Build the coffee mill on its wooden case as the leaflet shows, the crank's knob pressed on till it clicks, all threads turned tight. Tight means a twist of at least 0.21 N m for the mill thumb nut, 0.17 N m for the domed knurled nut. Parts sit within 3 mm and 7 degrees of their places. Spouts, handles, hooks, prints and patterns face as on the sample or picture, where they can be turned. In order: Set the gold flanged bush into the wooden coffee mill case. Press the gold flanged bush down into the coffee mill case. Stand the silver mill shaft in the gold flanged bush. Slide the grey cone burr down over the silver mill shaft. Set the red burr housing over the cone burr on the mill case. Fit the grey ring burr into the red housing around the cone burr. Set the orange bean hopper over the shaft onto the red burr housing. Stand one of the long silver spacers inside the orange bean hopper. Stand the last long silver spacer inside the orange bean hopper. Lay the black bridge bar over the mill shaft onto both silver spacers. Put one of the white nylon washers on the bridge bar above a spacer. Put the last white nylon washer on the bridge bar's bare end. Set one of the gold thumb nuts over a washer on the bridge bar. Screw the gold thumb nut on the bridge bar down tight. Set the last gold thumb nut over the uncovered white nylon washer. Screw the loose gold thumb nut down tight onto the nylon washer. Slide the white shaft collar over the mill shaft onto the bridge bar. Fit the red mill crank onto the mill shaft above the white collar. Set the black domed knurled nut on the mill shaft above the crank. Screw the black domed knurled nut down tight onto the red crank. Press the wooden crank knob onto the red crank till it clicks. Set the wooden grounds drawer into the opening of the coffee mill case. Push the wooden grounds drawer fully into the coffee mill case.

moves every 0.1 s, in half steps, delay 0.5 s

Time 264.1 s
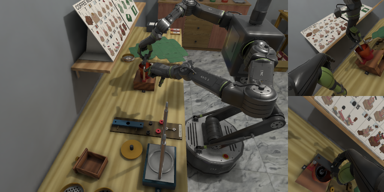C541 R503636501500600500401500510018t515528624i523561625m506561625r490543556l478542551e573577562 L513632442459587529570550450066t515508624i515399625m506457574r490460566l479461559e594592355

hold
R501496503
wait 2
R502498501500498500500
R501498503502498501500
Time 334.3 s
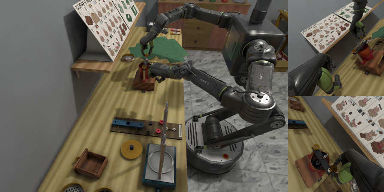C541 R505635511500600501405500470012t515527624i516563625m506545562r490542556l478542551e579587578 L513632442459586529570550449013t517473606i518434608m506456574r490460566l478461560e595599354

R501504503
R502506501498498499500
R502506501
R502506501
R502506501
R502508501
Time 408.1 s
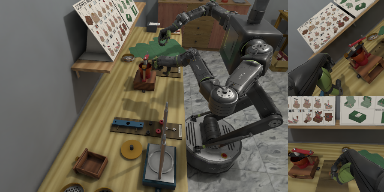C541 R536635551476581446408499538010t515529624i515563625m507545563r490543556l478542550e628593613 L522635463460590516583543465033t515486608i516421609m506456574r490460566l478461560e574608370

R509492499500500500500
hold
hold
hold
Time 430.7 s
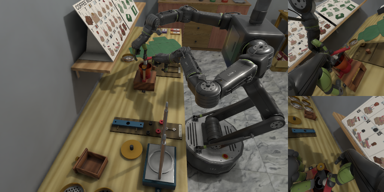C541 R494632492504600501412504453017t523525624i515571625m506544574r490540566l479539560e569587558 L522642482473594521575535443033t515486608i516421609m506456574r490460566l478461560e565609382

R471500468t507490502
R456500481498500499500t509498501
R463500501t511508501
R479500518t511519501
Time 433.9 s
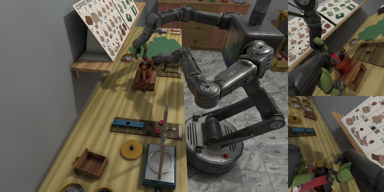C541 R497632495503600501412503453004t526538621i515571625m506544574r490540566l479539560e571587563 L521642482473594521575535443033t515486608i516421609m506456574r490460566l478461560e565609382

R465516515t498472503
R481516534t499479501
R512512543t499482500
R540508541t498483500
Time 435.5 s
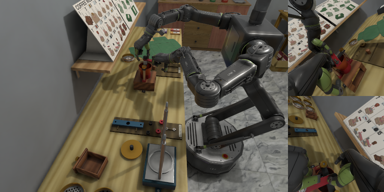C541 R497632492504600501412504453032t520510625i515571625m506544574r490540566l479539560e569587559 L522642482472594521575535443033t515486608i516421609m506456574r490460566l478461560e565610382

R531502486t488478505e499492497
R505502476t491469508
R480508480t495465507
R463512491t499466505
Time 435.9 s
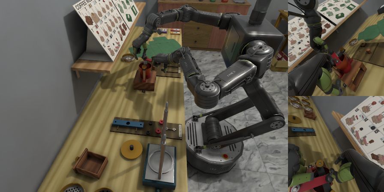C541 R496632496503600501412503453004t522539621i515571625m506544574r490540566l479539560e571587563 L521642482473594521575535443033t515486608i516421609m506456574r490460566l478461560e565610382

R468514512t502471503
R482514532t503477502
R512512543t502481501
R540510542t499483501
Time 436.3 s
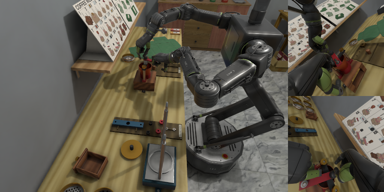C541 R500631493502600501412502453000t509542619i515571625m506544574r490540566l479539560e571585564 L522642482472594521575535443033t515486608i516421609m506456574r490460566l478461560e565609382

R555510531t495479501
R558512517t494470502
R544512501t501471501
R513498499t502505500
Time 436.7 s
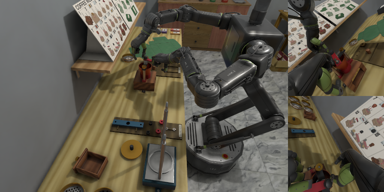C541 R493630493503600501412503453022t515520624i515571625m506544574r490540566l479539560e569587558 L522642482473594521575535443033t515486608i516421609m506456574r490460566l478461560e565609382

Rt503517500
Rt503517500
Rt501510499
hold
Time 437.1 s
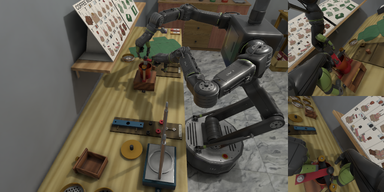C541 R502632498504600501412504453032t512510625i515571625m506544574r490540566l479539560e573587568 L522642483473594521575535443033t515486608i516421609m506456574r490460566l478461560e564609383

hold
R504494501
hold
hold
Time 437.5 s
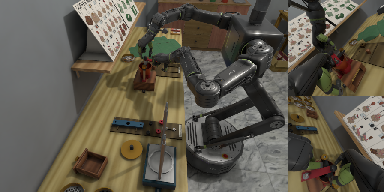C541 R503632498503600501412504453023t515519625i515571625m506544574r490540566l479539560e573587568 L522642482473594521575535443033t515486608i516421609m506456574r490460566l478461560e565609382

hold
R502502501
R503502497e498494495
R511500487
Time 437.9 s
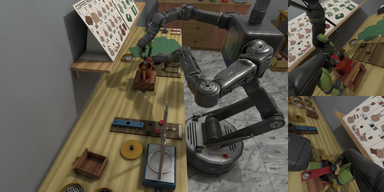C541 R503632498503600501412504453019t515523624i515571625m506544574r490540566l479539560e573587568 L522642483473594521575535443033t515486608i516421609m506456574r490460566l478461560e565609382

R514498480
R487500483
R455500488
R450500475
R460498464
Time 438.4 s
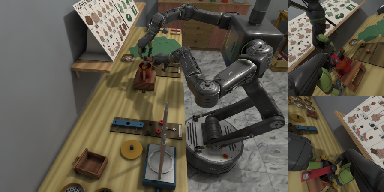C541 R503633498503600501412504453019t515523624i515571625m506544574r490540566l479539560e573586568 L522642483473594521575535443033t515486608i516421609m506456574r490460566l478461560e565609382

R496498475t497516499
R538498501t496513499
R556496527t500503500
R547494541t500499500e521490553
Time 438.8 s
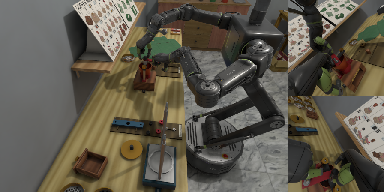C541 R500633494504600501412504453025t516517625i515571625m506544574r490540566l479539560e571587563 L522642483473594521575535443033t515486608i516421609m506456574r490460566l478461560e565609382

R503496527
R459498502
R446502474
R457500461
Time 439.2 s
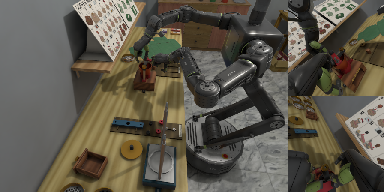C541 R499633489504600502412504453018t515524624i515571625m506544574r490540566l479539560e569587559 L521642482473594521575535443033t515486608i516421609m506456574r490460566l478461560e565609382

R497500473t497516499
R538498501t496513499
R555494529t500503500
R546494543t500499500
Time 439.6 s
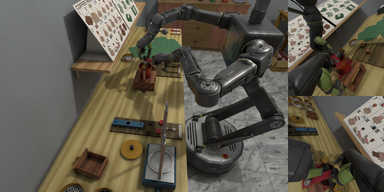C541 R501632494503600501412503453024t516518625i515571625m506544574r490540566l479539560e571586563 L522642483472594521575535443033t515486608i516421609m506456574r490460566l478461560e565609382

R503498527e507496515
R460500500
R446500472
R457500461
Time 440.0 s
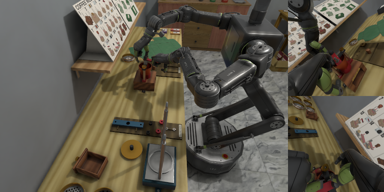C541 R499633489504600502412504453018t515524624i515571625m506544574r490540566l479539560e569587559 L521642482473594521575535443033t515486608i516421609m506456574r490460566l478461560e565609382

R497498473t498516499
R539498499t497513499
R556496527t500503500
R546494543t500499500
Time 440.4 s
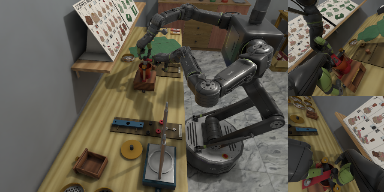C541 R501632494503600501412503453024t516518625i515571625m506544574r490540566l479539560e571586563 L522642483472594521575535443033t515486608i516421609m506456574r490460566l478461560e565609382

R502496529
R459500502
R446502472e477502440
R458500459e480498439
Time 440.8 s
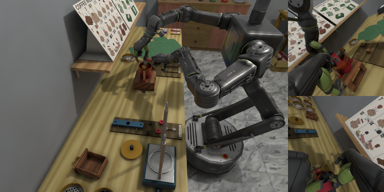C541 R499633489503600502412504453018t515524624i515571625m506544574r490540566l479539560e569586559 L521642482473594521575535443033t515486608i516421609m506456574r490460566l478461560e565609382

R497498473t497515499e494496481
R540498502t497511499
R557494530t499502500
R546494543t500499500
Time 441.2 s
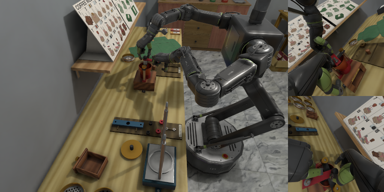C541 R501632494503600501412503453024t516518625i515571625m506544574r490540566l479539560e571587563 L522642483472594521575535443033t515486608i516421609m506456574r490460566l478461560e565609382

R501498526
R458500499
R446502472
R459500461
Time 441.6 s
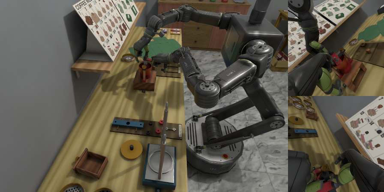C541 R499633489503600502412504453018t515524624i515571625m506544574r490540566l479539560e570586560 L521642482473594521575535443033t515486608i516421609m506456574r490460566l478461560e565609382

R497498473t497516499
R539498499t496513499e508488524
R555494529t499503500
R546492543t500499500
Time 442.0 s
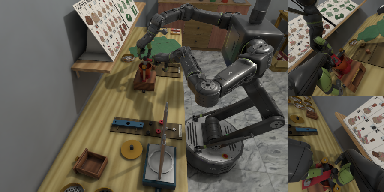C541 R500632494503600501412503453024t516518625i515571625m506544574r490540566l479539560e571587563 L522642483472594521575535443033t515486608i516421609m506456574r490460566l478461560e565609382

R503496527
R459500502
R446502474
R457500461
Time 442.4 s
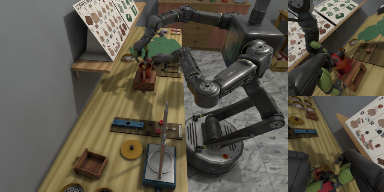C541 R499633489503600502412504453018t515524624i515571625m506544574r490540566l479539560e569586559 L521642482473594521575535443033t515486608i516421609m506456574r490460566l478461560e565609382

R497498473t497516499
R539498499t496515498e509488527
R556494527t499504499
R550494544t501499500
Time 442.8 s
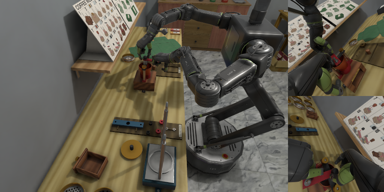C541 R501632494503600501412503453024t516518625i515571625m506544574r490540566l479539560e571586563 L522642483472594521575535443033t515486608i516421609m506456574r490460566l478461560e565609382

R521496542t501497501
R494498528
R489500513
hold
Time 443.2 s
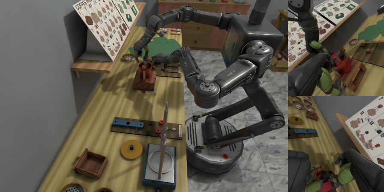C541 R499633489503600502412504453018t514524624i515571625m506544574r490540566l479539560e570586559 L521642482473594521575535443033t515486608i516421609m506456574r490460566l478461560e565609382

R502498501502500501500
hold
R504498501500498500500
R502498501500488500500
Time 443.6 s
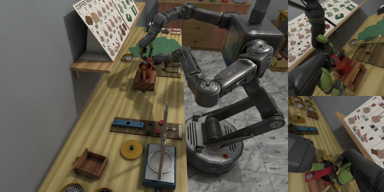C541 R504632497503600501412503453019t515523624i515571625m506544574r490540566l479539560e573586568 L522642483473594521575535443033t515486608i516421609m506456574r490460566l478461560e565609382

R502496501500478500500
R502496501500472500500
R502498501499472502500
R503498499499472502500
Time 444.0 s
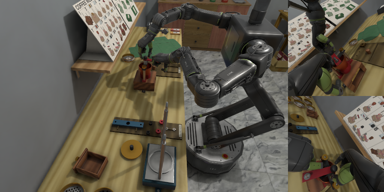C541 R503633498503600502412504453019t515523624i515571625m506544574r490540566l479539560e573586568 L522642482473594521575535443033t515486608i516421609m506456574r490460566l478461560e565609382

R503498499498474499500
R502498501498484499500
hold
hold
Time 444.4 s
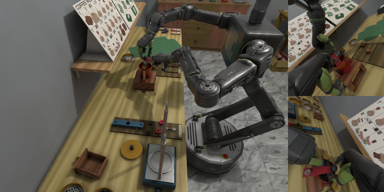C541 R503632498503600503419504441019t515523624i515571625m506544574r490540566l479539560e573587568 L522642482473594521575535443033t515486608i516421609m506456574r490460566l478461560e565609382

hold
hold
hold
R504500500
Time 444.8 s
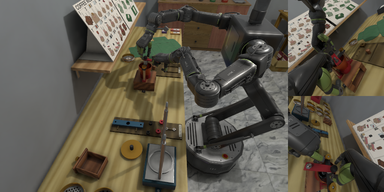C541 R503632497502600502431503428019t515523624i515571625m506544574r490540566l479539560e573590568 L522642482473594521575535443033t515486608i516421609m506456574r490460566l478461560e565609382

hold
R502498501
hold
R502498501
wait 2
R502496501t500506500i500496500
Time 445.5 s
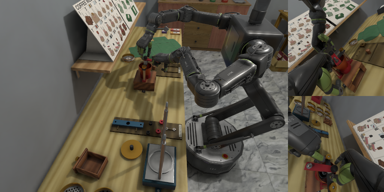C541 R504633497502600502431503428019t515523624i515571625m506544574r490540566l479539560e573590568 L522642482473594521575535443033t515486608i516421609m506456574r490460566l478461560e565609382

R502496501502500501500
Rt500505500i500496500
Rt500505500i500496500
Ri500496500
Rt500501500i500499500
Rt500507498i501492498m500500499r500500499l500500499
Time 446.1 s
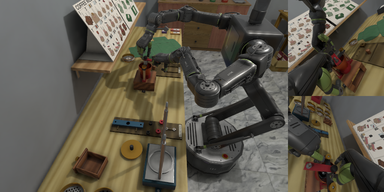C541 R503632497502600502431503428015t515526625i515569625m506544574r490540566l479539560e573590568 L522642483473594521575535443033t515486608i516421609m506456574r490460566l478461560e565609382

Rt501515495i502485495m500500497r500500497l501500497
Rt502520493i503481493
Ri503482494m500500497r500500497l501501497
Rt502520493i503481494m500500497r500500497l501500497
Rm500500497r500500497l500500498
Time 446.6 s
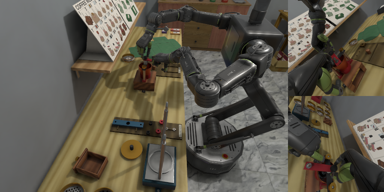C541 R503632497502600503431504428011t515529625i515566626m506544574r490540566l479539560e572590568 L522642483473594521575535443033t515486608i516421609m506456574r490460566l478461560e565609382

Rm500500497r500500497l500500498
hold
Rm500500497r500501498l500501498
hold
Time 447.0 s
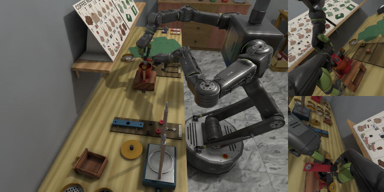C541 R503633497502600503431504428008t515531624i516564625m506544570r490540562l479539556e572590568 L522642483473594521575535443033t515486608i516421609m506456574r490460566l478461560e565609382

R503496499m500500497r499501498l500501498
hold
hold
R502494501500514500500t503524491i504477491m500501499r500502500l500501500e502484501
R502494501498530499500t505537482i507464482m500501500
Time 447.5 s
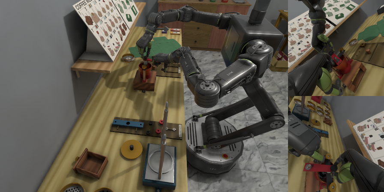C541 R503633497502600503431504428008t515531624i515564625m507544566r491540558l479540553e573590568 L522642483473594521575535443033t515486608i516421609m506456574r490460566l478461560e565609382

R502494501500538500500t506543477i508459477
R502494501500538500500t507543476i508459476r500501499
R503494499500536500500t508543476
R502496501500536500500l500500499
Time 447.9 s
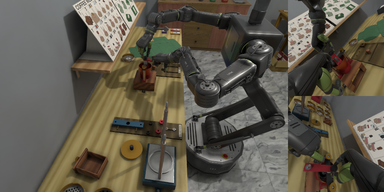C541 R503633497502600503430504429008t515531624i515564625m507544563r490541557l478541551e572590568 L522642483473594521575535443033t515486608i516421609m506456574r490460566l478461560e565609382

R502494501500536500500m500500499
R503494503501536498500
R504494501501538498500t515543476i508460477 Li500500501
R502494501503538499500
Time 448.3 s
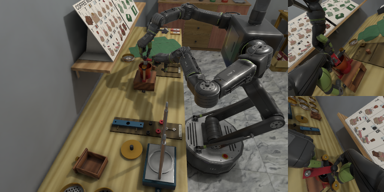C541 R503633497503600501413503451007t512532624i516564625m507545563r490543556l478542551e573586568 L522642482473594521575535443033t515486608i516421609m506456574r490460566l478461560e565609382

R503494503503536499500e492484476
R504494501500536500500
R504496501500538500500t517543475i508461478
R503496503501538498500
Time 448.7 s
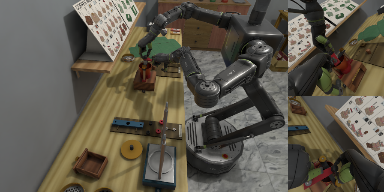C541 R503632497503600500403503476006t508533623i516563624m507545562r490543556l478542551e573583566 L522642482473594521575535443033t515486608i516421609m506456574r490460566l478461560e565609382

R503496503501536498500e491486467
R503494503501534498500
R503494503501528498500t518543475
R504494501501518498500 Li500500499
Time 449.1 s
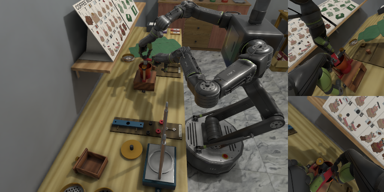C541 R503632497503600499400503503006t508532623i516562624m507545562r490543556l478542551e571581562 L522642482473594521575535443033t515486608i515421609m506456574r490460566l478461560e565609382

R504494501501514498500
R504494501501514498500t519544474
R504494501501514498500
R504498501500496500500 L504498501500500500500
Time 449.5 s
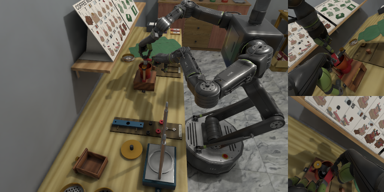C541 R503632498503600499404503529006t508533623i516563624m507545562r490543556l478542551e570579557 L521642482473594521575535444033t515486608i515421609m506456574r490460566l478461560e565610382

hold
R503496503t520544474
hold
L503496503
